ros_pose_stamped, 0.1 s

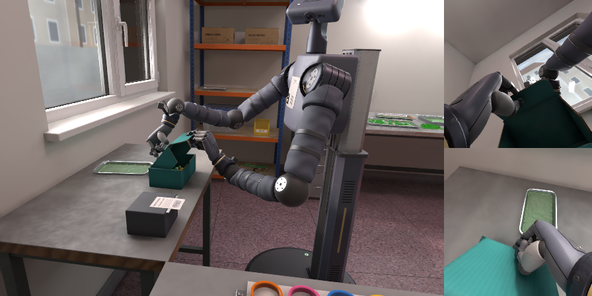R 632 21 84, -23 54 -81, 93 -13 -35, 0, tips 21 44 80, 17 50 125, 6 43 74, -10 40 66, -23 39 59. L 508 45 177, 95 -29 9, 9 -1 -100, 0, tips 16 -43 122, 17 -54 124, 6 -45 63, -10 -42 56, -22 -42 51. Base. Camera 368 1098 467, 1 -95 -30, -100 -2 2
right_pose: {position: {x: 0.6323, y: 0.0207, z: 0.0837}, orientation: {x: -0.746, y: -0.589, z: -0.080, w: 0.299}}
right_gripper: {position: 0.0000}
right_thumb: {thumb_x: 0.0210, thumb_y: 0.0440, thumb_z: 0.0802}
right_index: {index_x: 0.0167, index_y: 0.0505, index_z: 0.1253}
right_middle: {middle_x: 0.0063, middle_y: 0.0435, middle_z: 0.0742}
right_ring: {ring_x: -0.0101, ring_y: 0.0400, ring_z: 0.0662}
right_little: {little_x: -0.0227, little_y: 0.0387, little_z: 0.0593}
left_pose: {position: {x: 0.5076, y: 0.0448, z: 0.1773}, orientation: {x: -0.399, y: 0.544, z: -0.590, w: 0.444}}
left_gripper: {position: 0.0000}
left_thumb: {thumb_x: 0.0158, thumb_y: -0.0427, thumb_z: 0.1219}
left_index: {index_x: 0.0165, index_y: -0.0544, index_z: 0.1243}
left_middle: {middle_x: 0.0062, middle_y: -0.0449, middle_z: 0.0626}
left_ring: {ring_x: -0.0097, ring_y: -0.0420, ring_z: 0.0562}
left_little: {little_x: -0.0221, little_y: -0.0420, little_z: 0.0509}
base: {forward: 0.0000, left: 0.0000, turn_left: 0.000}

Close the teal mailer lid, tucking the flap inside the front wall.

right_pose: {position: {x: 0.6303, y: 0.0218, z: 0.0815}, orientation: {x: -0.746, y: -0.589, z: -0.078, w: 0.300}}
right_thumb: {thumb_x: 0.0211, thumb_y: 0.0437, thumb_z: 0.0799}
right_index: {index_x: 0.0178, index_y: 0.0457, index_z: 0.1231}
right_middle: {middle_x: 0.0062, middle_y: 0.0428, middle_z: 0.0744}
right_ring: {ring_x: -0.0102, ring_y: 0.0401, ring_z: 0.0657}
left_pose: {position: {x: 0.5087, y: 0.0449, z: 0.1551}, orientation: {x: -0.401, y: 0.546, z: -0.586, w: 0.445}}
left_thumb: {thumb_x: 0.0179, thumb_y: -0.0640, thumb_z: 0.1122}
left_index: {index_x: 0.0216, index_y: -0.0271, index_z: 0.1103}
left_middle: {middle_x: 0.0062, middle_y: -0.0449, middle_z: 0.0625}
left_ring: {ring_x: -0.0107, ring_y: -0.0430, ring_z: 0.0553}
left_little: {little_x: -0.0215, little_y: -0.0412, little_z: 0.0514}
base: {forward: 0.0001, left: 0.0000, turn_left: 0.000}
